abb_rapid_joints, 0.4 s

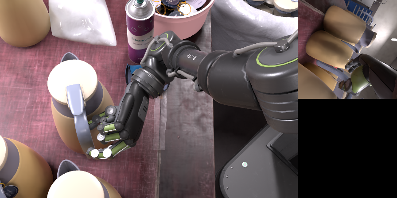R joints 94 -2 -44 104 -17 97 -36, 498 -365 194, 84 -45 -31, 49 87 6, 39, tips 16 22 113, 26 78 114, 6 77 114, -12 47 60, -26 44 55. Torso joints 834. Camera 576 -144 845, -29 -30 -91, -74 67 2
MoveAbsJ [93.8,-1.8,-44.0,104.0,-16.7,97.3,-35.7], vmax, fine, tool0;
g_MoveTo 39.4;
Set_thumb [16.1,21.9,112.9];
Set_index [25.6,78.2,113.7];
Set_middle [6.1,76.9,114.1];
Set_ring [-11.9,46.5,60.0];
Set_little [-25.5,43.8,55.0];
Set_torso [833.9];

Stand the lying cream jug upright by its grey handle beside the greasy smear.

MoveAbsJ [98.9,-6.5,-43.6,119.7,-16.7,105.0,-37.9], vmax, fine, tool0;
g_MoveTo 40.4;
Set_thumb [16.3,21.8,113.0];
Set_index [25.7,78.8,113.7];
Set_middle [7.1,78.2,114.0];
Set_ring [-11.9,46.4,63.5];
Set_little [-25.6,43.8,57.8];
